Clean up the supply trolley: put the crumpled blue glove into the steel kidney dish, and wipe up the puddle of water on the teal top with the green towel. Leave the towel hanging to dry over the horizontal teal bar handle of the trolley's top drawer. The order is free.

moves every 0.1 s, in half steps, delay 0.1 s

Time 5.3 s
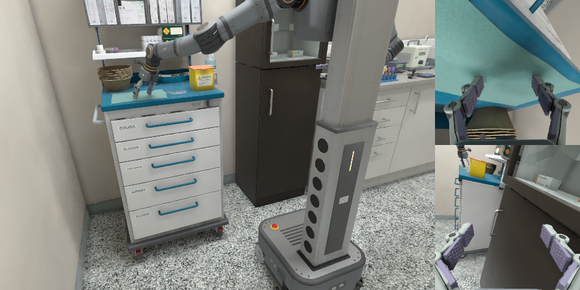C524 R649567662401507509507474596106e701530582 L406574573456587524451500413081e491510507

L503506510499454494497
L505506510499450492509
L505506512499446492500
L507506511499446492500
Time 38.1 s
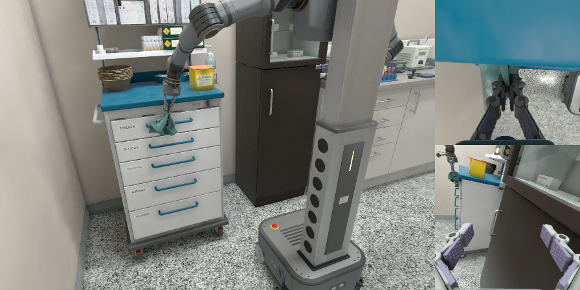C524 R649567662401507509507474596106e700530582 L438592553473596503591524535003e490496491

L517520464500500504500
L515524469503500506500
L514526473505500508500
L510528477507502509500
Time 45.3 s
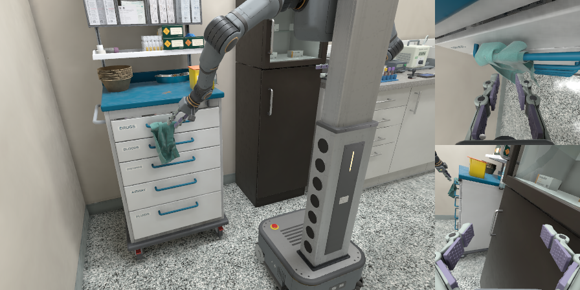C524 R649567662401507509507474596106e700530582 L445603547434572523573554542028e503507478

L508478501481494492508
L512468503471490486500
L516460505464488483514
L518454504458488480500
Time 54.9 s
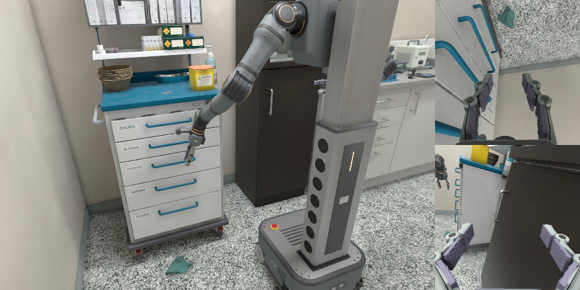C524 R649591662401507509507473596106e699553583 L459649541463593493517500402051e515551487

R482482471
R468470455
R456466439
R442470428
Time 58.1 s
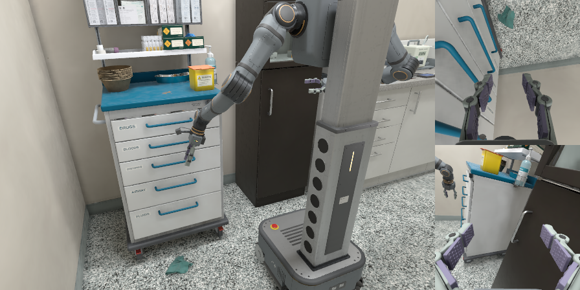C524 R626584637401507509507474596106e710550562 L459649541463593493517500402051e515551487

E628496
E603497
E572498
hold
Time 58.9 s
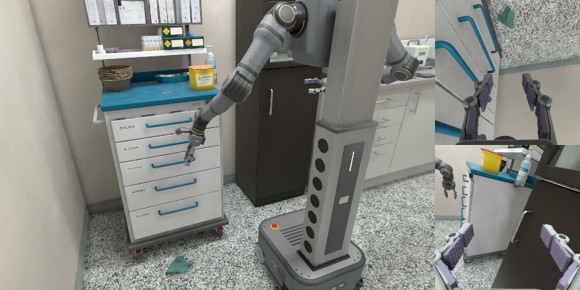C524 R626584637401507509507474596106e710550562 L459649541463593493517500402051e515551487

hold
hold
hold
R502502499e503506501 L500504500e500506500
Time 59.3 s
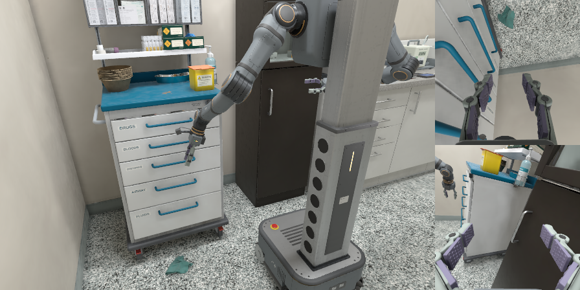C524 R626584637401507509507474596106e710550562 L459649541463593493517500402051e515551487

R502510499e503512501 L502510499e500512500
R501518497e503520501 L502518499e499520498
R501526497e500528500 L501526497e499528498
R501536497e500538500 L499534498e500536500
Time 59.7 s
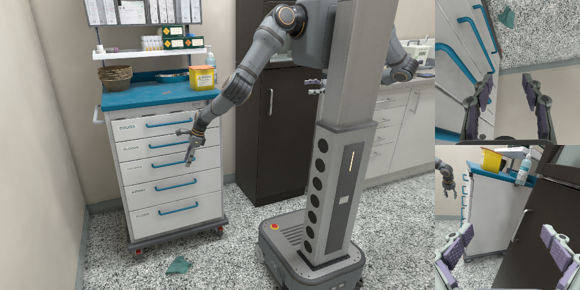C524 R626586637401507509507474596106e710551562 L459651541463593493517500402051e515552487

R501544497e500546500 L499544498e500546500
R502552499e498554501 L500552500e501554502
R502560499e496560499 L502560499e503560503
R502564499e493564498 L502564499e506564504
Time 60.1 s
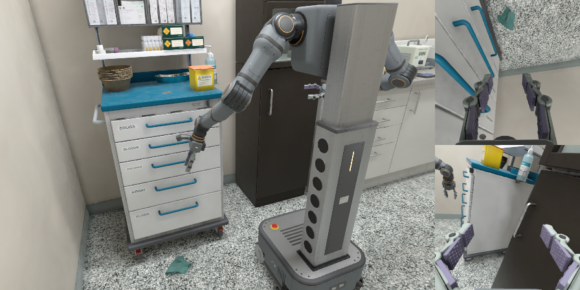C524 R626593637401507509507474596106e710558562 L459658541463593493517500402051e515559487

R501564497e493564498 L501564497e506562504
R501558497e497560499 L501558497e503558501
R501556497e497558499 L501556497e501558502
R501552497e500554500 L501552497e500554500
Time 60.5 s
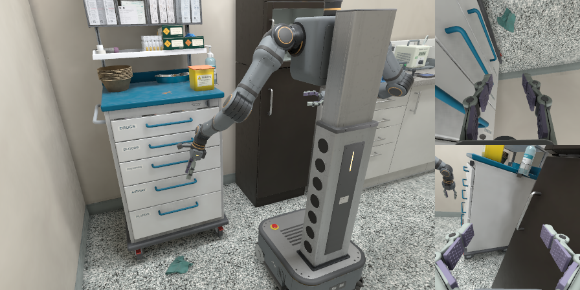C524 R626603637401507509507474596106e709568561 L459669541463593493517500402051e516569488

R499552498e498554501 L501554497e501554502
R500550500e500554500 L500550500e500554500
R500552500e500556500 L500554500e500556500
R502552499e503554501 L500552500e497554499
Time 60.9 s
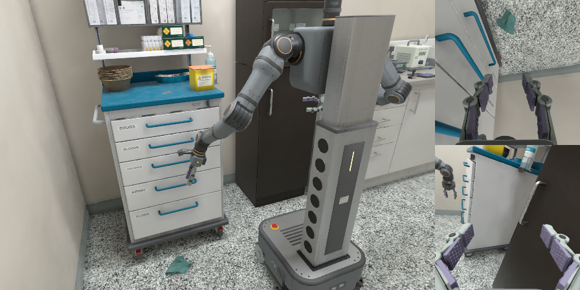C524 R626611637401507509507474596106e709577561 L459676541463593493517500402051e516578488

R501556497e500556500 L502554499e500556500
R501554497e500556500 L501552497e500554500
R501554497e500556500 L501552497e500554500
R501552497e500554500 L499552498e500554500
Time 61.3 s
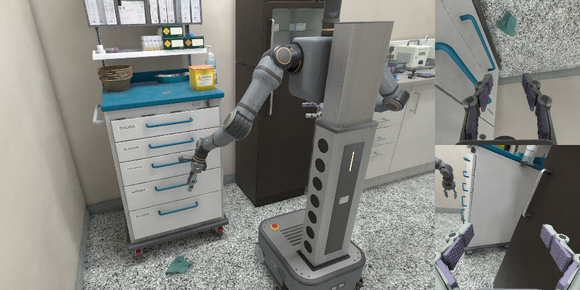C524 R626621637401507509507474596106e709586561 L459686541463593493517500402051e516587488

R502552499e500554500 L500552500e500554500
R502552499e500554500 L500552500e500554500
R502552499e500554500 L502552499e500554500
R501552497e500554500 L502552499e500554500
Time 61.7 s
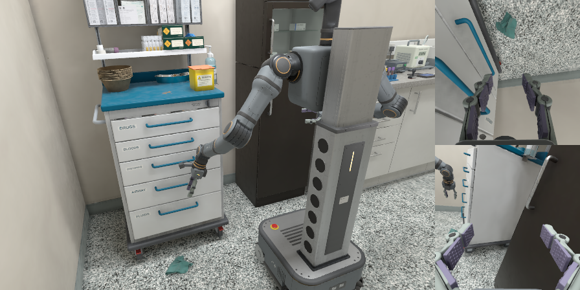C524 R626630637401507509507474596106e709594561 L459695541463593493517500402051e516595488

R501552497e500554500 L502552499e500554500
R501552497e500554500 L502552499e500554500
R500552500e500554500 L500552500e500554500
R500552500e500554500 L500552500e497554499
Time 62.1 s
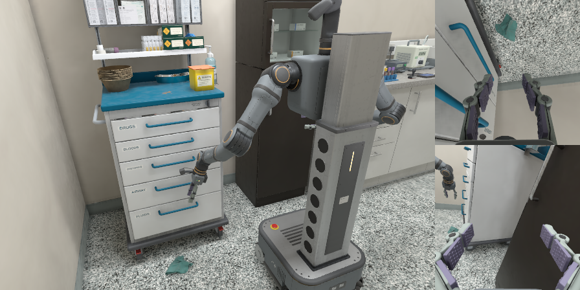C524 R626638637401507509507474596106e709603561 L459703541463593493517500402051e516604488

R500554500e500556500 L499554498e500556500
R501554497e500556500 L499554498e499556498
R501552497e503554501 L501552497e499554498
R501554497e502554499 L502552499e499556498
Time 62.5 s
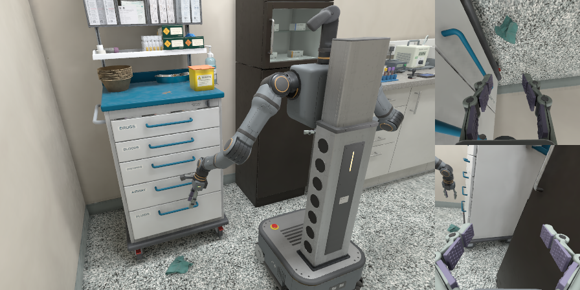C524 R626647637401507509507474596106e709612561 L459712541463593493517500402051e516613488

R502554499e500556500 L502554499e500556500
R502556499e498558501 L500556500e501558502
R500554500e500556500 L500556500e500556500
R499554498e502556499 L500554500e497556499
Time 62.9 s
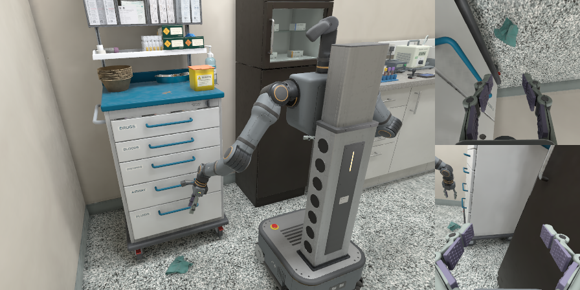C524 R626656637401507509507474596106e709620561 L459721541463593493517500402051e516622488

R499556498e500558500 L500556500e500558500
R501556497e500558500 L499556498e500558500
R502556499e500556500 L501554497e500556500
R502554499e500556500 L502554499e500556500
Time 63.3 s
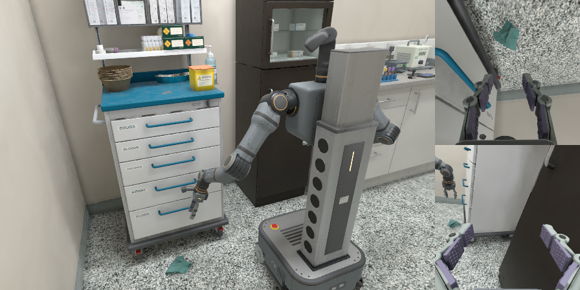C524 R626665637401507509507474596106e709630561 L459730541463593493517500402051e516631488

R502554499e500556500 L502554499e500556500
R501552497e502554499 L500552500e499554498
R499550498e503554501 L500550500e497552499
R499544498e507550502 L500544500e494548496
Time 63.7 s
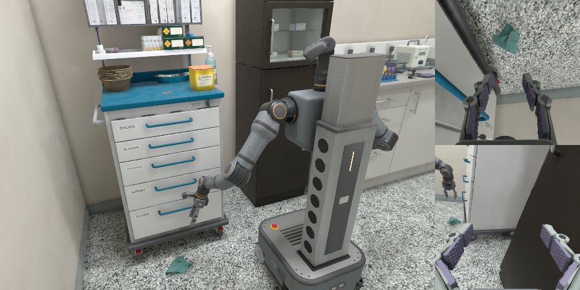C524 R626674637401507509507474596106e709638561 L459739541463593493517500402051e516640488

R500538500e509544503 L499538498e494544494
R502530499e507534502 L499530498e494534496
R502522499e503524501 L500522500e497524497
hold
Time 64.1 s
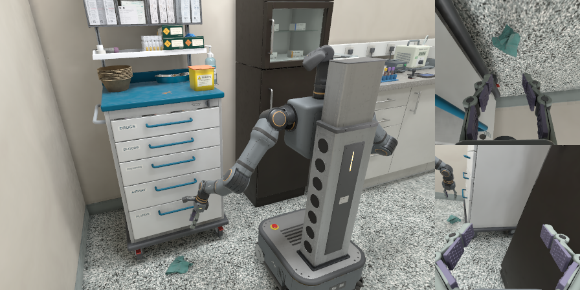C524 R626680637401507509507474596106e710646562 L459745541463593493518500402051e515647487

hold
hold
hold
R500502500 L502502499
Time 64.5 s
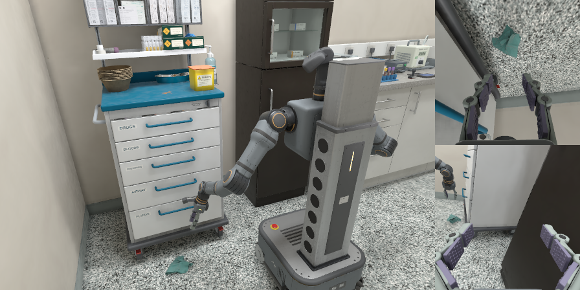C524 R626681637401507509507474596106e711647562 L459746541463593493517500402051e515648487

R500508500e498510501 L502508499e500510500
R502518499e500520500 L500518500e500520500
R501532497e500532500 L500530500e500532500
R501544497e499544498 L500542500e501544502
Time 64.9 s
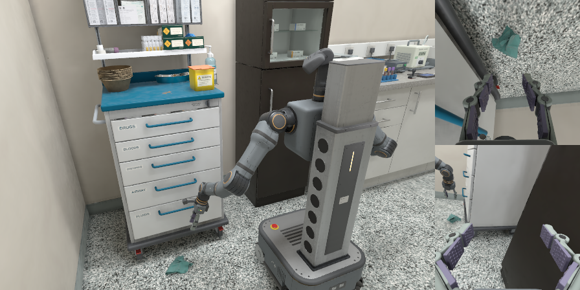C524 R626683637401507509507474596106e710648562 L459748541463593493517500402051e515650487

R499556498e493556498 L500556500e503556503
R500564500e491564499 L500564500e506564506
R500562500e494564500 L502562499e503562503
R502560499e496562499 L501562497e503560501
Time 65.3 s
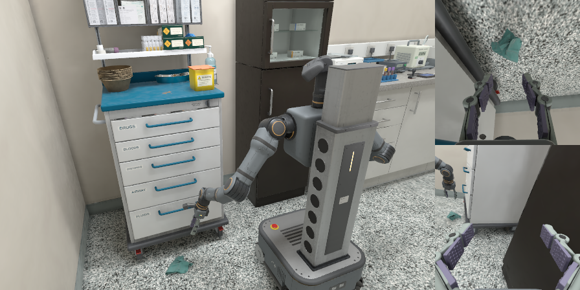C524 R626692637401507509507474596106e710656562 L459757541463593493517500402051e515658487

R501558497e498558501 L501558497e503558501
R501554497e500556500 L499554498e500556500
R500554500e500556500 L500554500e500556500
R500552500e503556501 L500552500e497554499
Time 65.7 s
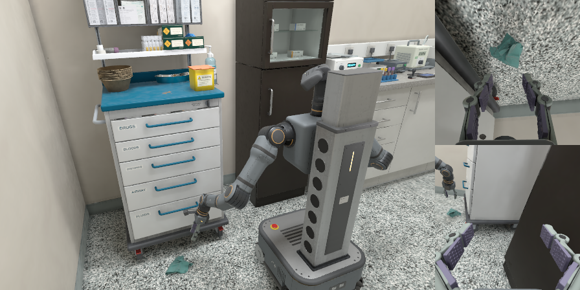C524 R626700637401507509507474596106e709666561 L459766541463593493517500402051e516667488

R500554500e500558500 L500554500e499556498
R502556499e500558500 L500556500e500558500
R501558497e497558499 L500558500e501558502
R502554499e500556500 L500554500e500556500
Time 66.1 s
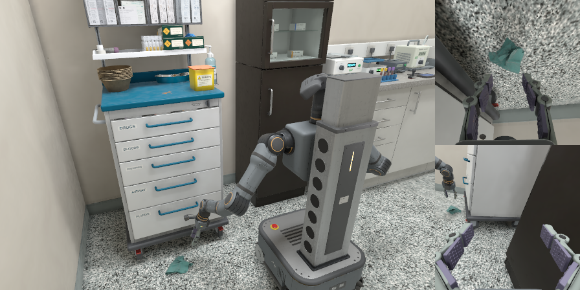C524 R626710637401507509507474596106e709675561 L459776541463593493517500402051e516676488

R500554500e500556500 L500554500e500556500
R500554500e500556500 L500552500e499554498
R500554500e500556500 L501552497e499554498
R499554498e500556500 L502554499e500554500
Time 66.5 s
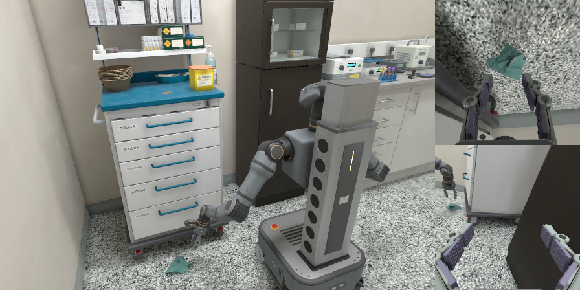C524 R626719637401507509507474596106e709684562 L459785541463593493517500402051e516685488

R501552497e502554499 L500554500e500556500
R501552497e502554499 L500554500e500556500
R502554499e500554500 L500554500e500556500
R500550500e503554501 L500550500e497552497
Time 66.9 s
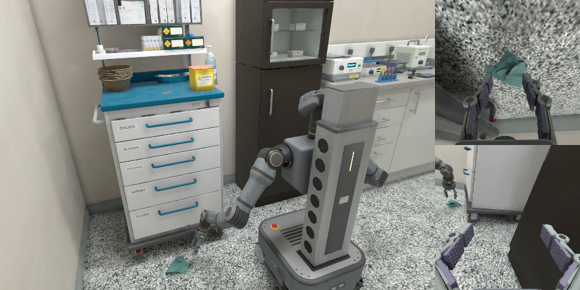C524 R626728637401507509507474596106e709693561 L459793541463593493517500402051e516694488

R500542500e509548503 L500542500e493546492
R500530500e509534503 L500528500e491534492
L499516498
L500506500
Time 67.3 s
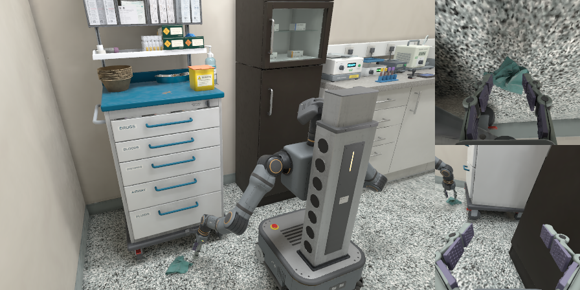C524 R626734637401507509507474596106e710700562 L459800541463593493518500402051e515702487

hold
hold
L495516497500494500500
L488534495500490500505
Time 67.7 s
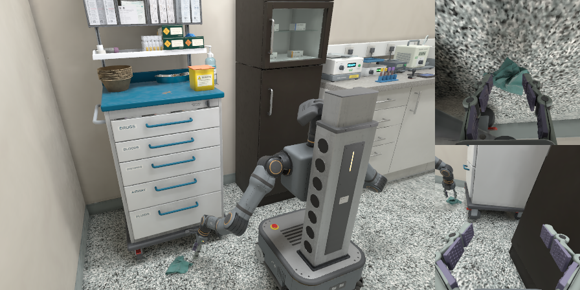C524 R626735637401507509507474596106e711701562 L459801541463593493518500402051e515702487

L483552493500484500500
L480560492500482500507
L482560491500482500500
L483556493500486500500
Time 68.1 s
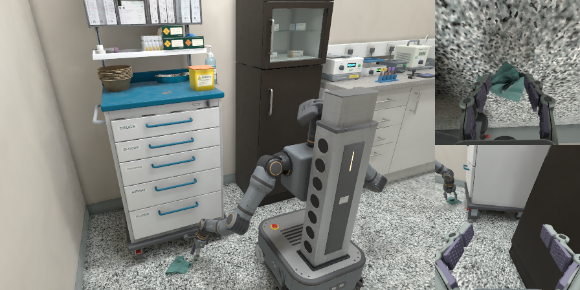C524 R626735637401507509507474596106e711701562 L456809539464593490526500403058e517707493

L486546496501490502500
L491536497
L493528498
L494524496
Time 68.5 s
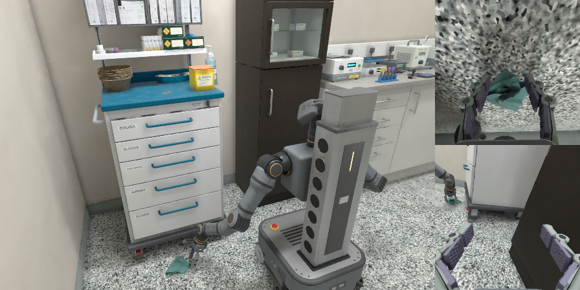C524 R626735637401507509507474596106e711701562 L454816539464593488531500405058e519711501

L496516499500500500500
hold
hold
hold
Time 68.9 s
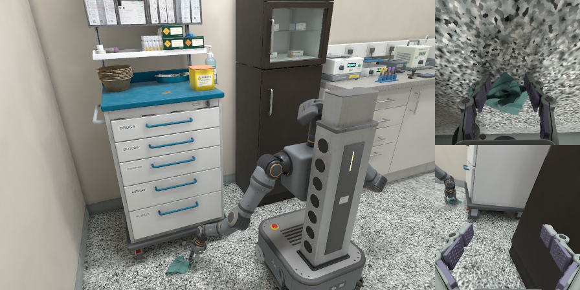C524 R626735637401507509507474596106e710701562 L453818538464593488531500405059e519712504

hold
L496504499
L491506499500500500490
L489506497500500500490
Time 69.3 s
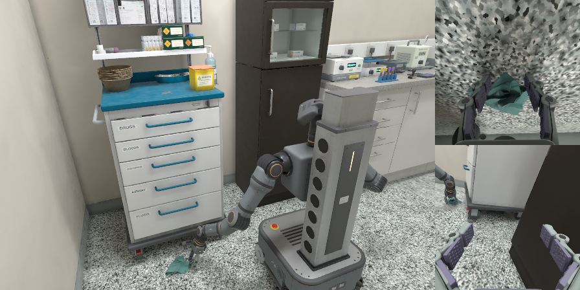C524 R626735637401507509507474596106e710701562 L453819538465593488531500405059e519712505

L486504496500500500490
L491504497
L496506495501500502469
L496504495
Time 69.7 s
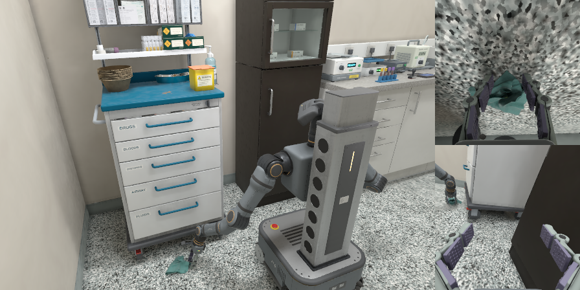C524 R626735637401507509507474596106e710702562 L452818539466593488531500405051e518712506

L494504494501500502490
L496506495501500502490
L499508496499500503460
L499508496499500503490
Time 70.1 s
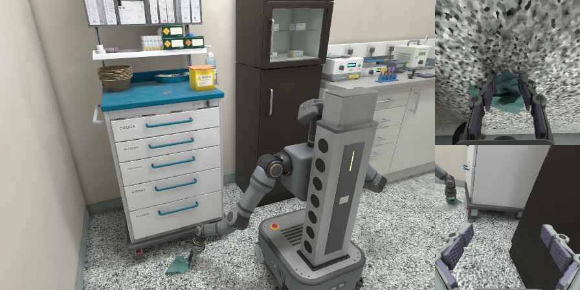C524 R626735637401507509507474596106e710702562 L452818539465593489531500405040e518712505

L496510495500500500490
L496510495500500500468
hold
hold
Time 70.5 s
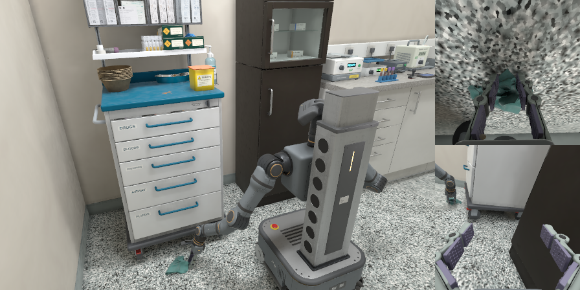C524 R626735637401507509507474596106e710702562 L451818538465593489531500405026e518712505

hold
hold
L499508498
hold
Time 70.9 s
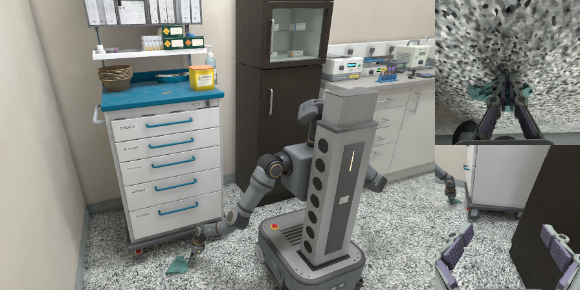C524 R626735637401507509507474596106e710702562 L451818538464593489531500405003e518712506

hold
hold
hold
hold
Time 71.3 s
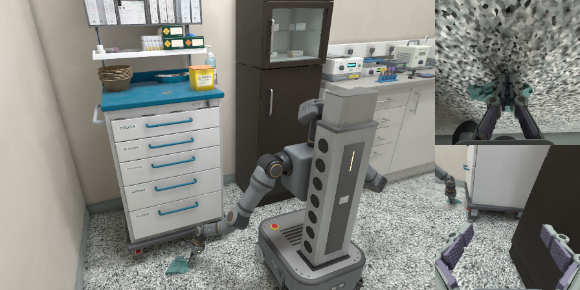C524 R626735637401507509507474596106e710701562 L451818538464593488531500405003e518712506

L497492497
L496476495
L496458495
L497442497503500501500
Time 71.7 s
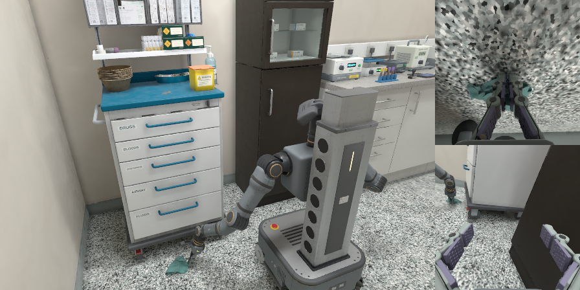C524 R626735637401507509507474596106e710702562 L451817538465593488531500405003e518712504

L495436497
L494434496
L496434495502500499500
L497436497
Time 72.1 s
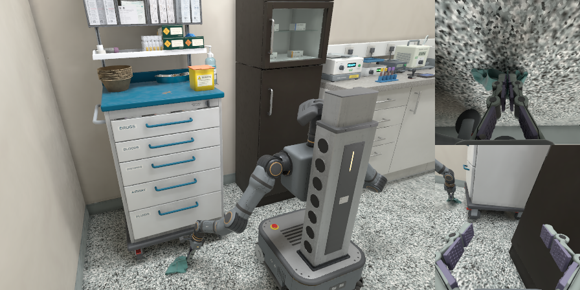C524 R626735637401507509507474596106e711701562 L450807537464593489531501405003e515707495

L497440497
L497446499502500499500
L499462498
hold
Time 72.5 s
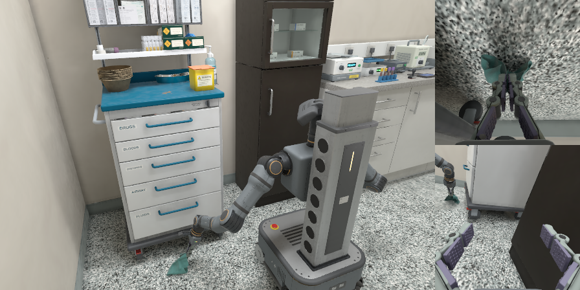C524 R626735637401507509507474596106e710701562 L449798537464593490531502405003e510700489

hold
hold
hold
hold
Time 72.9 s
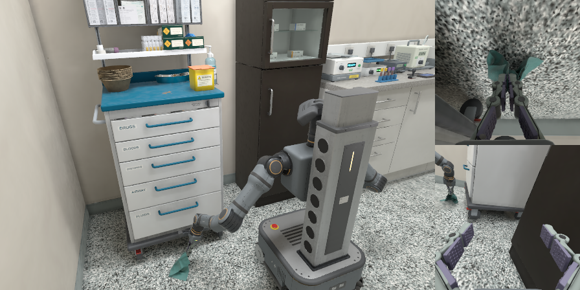C524 R626735637401507509507474596106e710701562 L449796537464593490531502405003e509698487

hold
hold
L498500501
hold
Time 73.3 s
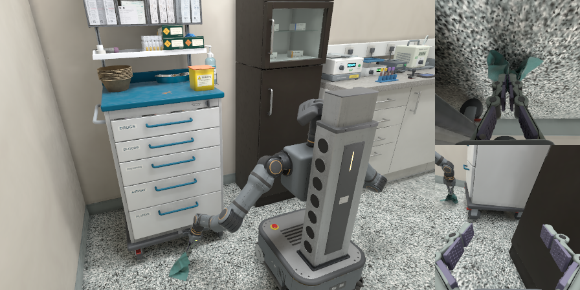C524 R626735637401507509507474596106e710701562 L449796537464593490531502405003e509698487

hold
L500498500
hold
hold
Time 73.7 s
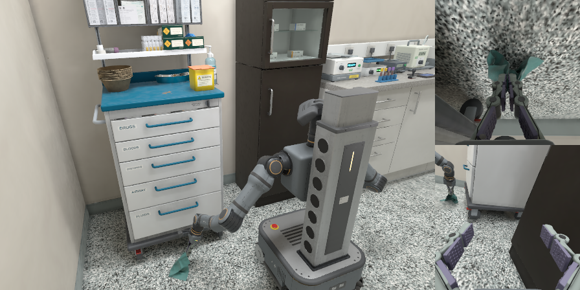C524 R626735637401507509507474596106e710701562 L449796537464593490531502405003e509698487

L500496500
R500492500 L500492500
R500484500e500486500 L500484500e500488500
R501476497e500478500 L500476500e503478501
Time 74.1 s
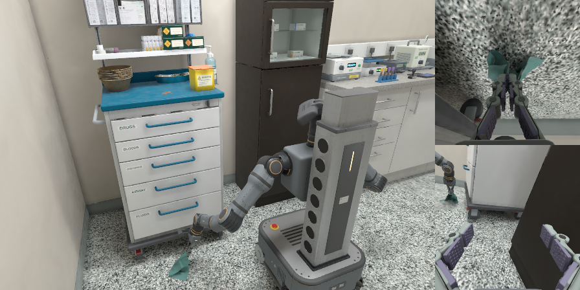C524 R626735637401507509507474596106e711701562 L449796537464593490531502405003e509698487

R501468497e497468499 L500466500e503470501
R501460497e497460499 L500460500e503462501
R500450500e498452501 L500450500e502452499
R500442500e500444500 L500442500e499444498
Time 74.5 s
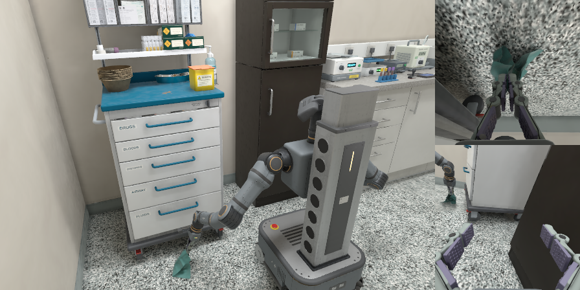C524 R626730637401507509507474596106e711697562 L449791537464593490531502405003e509693487

R500434500e505438503 L500434500e497438497
R500430500e508434504 L500430500e494432494
R502434499e505438503 L500434500e497438497
R501438497e503440501 L502436499e497440499
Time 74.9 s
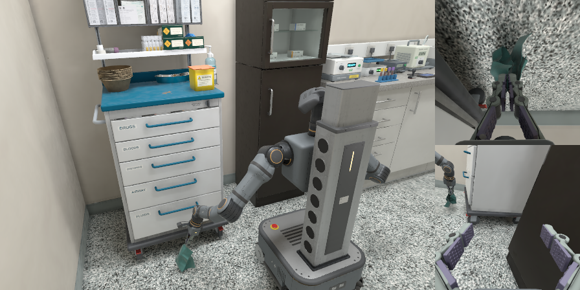C524 R626719637401507509507474596106e711687562 L449781537464593490531502405003e508684487

R501442497e500444500 L502440499e500442500
R500442500e500444500 L502440499e500444500
R500442500e500444500 L500442500e500444500
R500444500e498446501 L500444500e503446501
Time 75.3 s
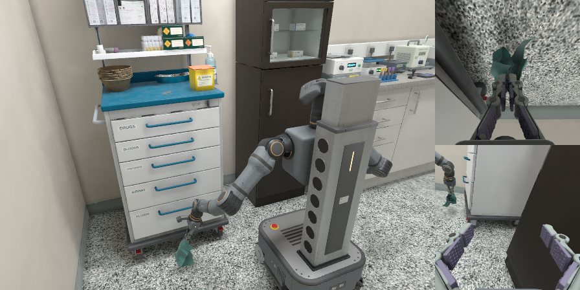C524 R626710637401507509507474596106e712678562 L449771537464593490531502405003e508674487

R502442499e500444500 L499442498e500444500
R502440499e500442500 L500440500e500442500
R502442499e500444500 L500440500e500444500
R499444498e497446499 L500442500e503446501
